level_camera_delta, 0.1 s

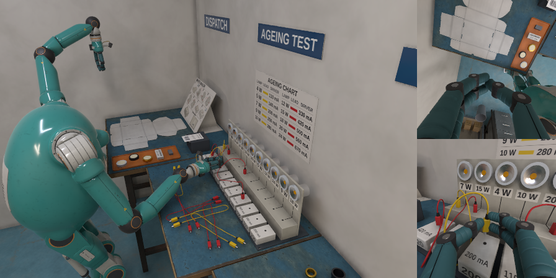R 27 737 1232, 76 5 65, 64 -16 -75, 6, tips 0 -12 144, 12 10 146, -12 10 146. L -617 357 1641, 0 100 0, 54 0 -84, 0, tips 0 6 145, 12 -3 146, -12 -3 146. Base. Camera 824, -2 45 89, 100 3 0

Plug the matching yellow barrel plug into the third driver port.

R501501499501500500494t500510496i500494498m500492497 L500500500500500500501t500498499i500501499m500501499 B500500500
